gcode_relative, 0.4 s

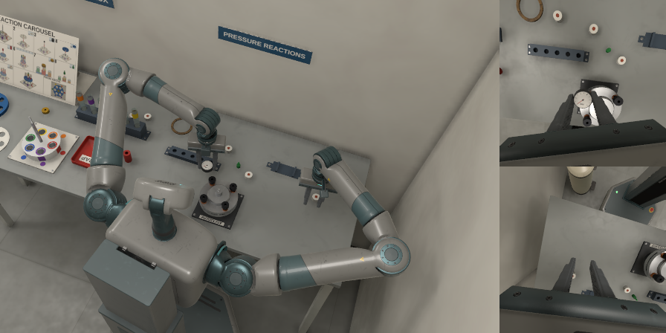R 471 -322 201, 0 0 -100, -27 96 0, 36. L 442 88 165, 0 1 -100, 40 -91 -1, 43. Base. Camera -406 -425 1623, 52 21 -83, 46 -89 6

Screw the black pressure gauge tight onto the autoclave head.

T1 G91 G1 X0.0 Y-0.3 Z-0.1
T2 G91 G1 X-22.3 Y-50.7 Z-0.1 A0.0 B-0.2 C0.7 S31.5
